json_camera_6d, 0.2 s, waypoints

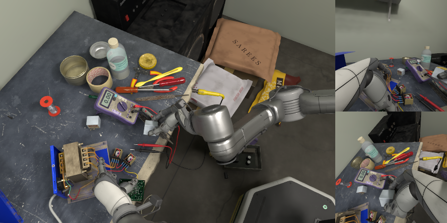R -44 49 828, -80 45 40, 12 -53 84, 27, tips 15 28 134, 24 71 135, 6 70 135, -11 46 60. L -144 171 791, 4 -26 96, 86 49 10, 69, tips 9 7 134, 16 -109 135, 7 -47 80, -11 -43 71. Camera 866, 0 -44 -90
{"right": {"position": [-0.044, 0.049, 0.828], "rotation": [-0.590, -0.718, -0.368, 0.121, -0.530, 0.840], "gripper": 0.027, "thumb": [0.015, 0.028, 0.134], "index": [0.024, 0.071, 0.135], "middle": [0.006, 0.070, 0.135], "ring": [-0.011, 0.046, 0.060]}, "left": {"position": [-0.144, 0.171, 0.791], "rotation": [0.503, -0.829, -0.246, 0.863, 0.494, 0.101], "gripper": 0.069, "thumb": [0.009, 0.007, 0.134], "index": [0.016, -0.109, 0.135], "middle": [0.007, -0.047, 0.080], "ring": [-0.011, -0.043, 0.071]}}

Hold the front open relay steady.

{"right": {"position": [-0.054, 0.057, 0.830], "rotation": [-0.695, -0.506, -0.511, -0.041, -0.681, 0.731], "gripper": 0.012, "thumb": [0.016, 0.067, 0.118], "index": [0.023, 0.051, 0.128], "middle": [0.006, 0.052, 0.127], "ring": [-0.011, 0.046, 0.060]}, "left": {"position": [-0.144, 0.172, 0.793], "rotation": [0.499, -0.828, -0.254, 0.865, 0.492, 0.097], "gripper": 0.057, "thumb": [0.011, -0.001, 0.134], "index": [0.016, -0.102, 0.136], "middle": [0.006, -0.046, 0.081], "ring": [-0.011, -0.043, 0.071]}}
